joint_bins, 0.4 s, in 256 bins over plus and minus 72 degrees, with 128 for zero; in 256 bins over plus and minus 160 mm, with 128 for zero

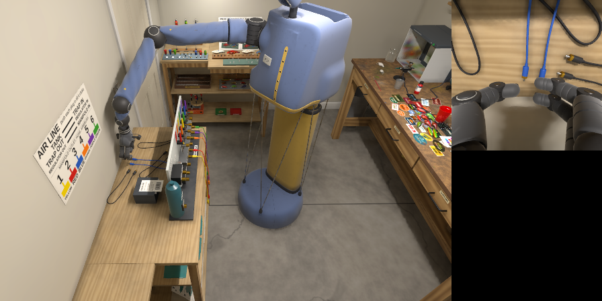R joints 94 32 -125 71 -59 8 85, 930 -370 902, 6 -6 -100, 69 72 -1, 23, tips 0 -24 159, 15 22 160, -15 22 160. Torso joints 841. Base. Camera 1272 923 2076, -47 -56 -69, -77 64 0

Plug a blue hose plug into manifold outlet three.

126 128 129 129 128 126 132 30 128 132 126 128 124 126 128 124 126 128 128 128 128
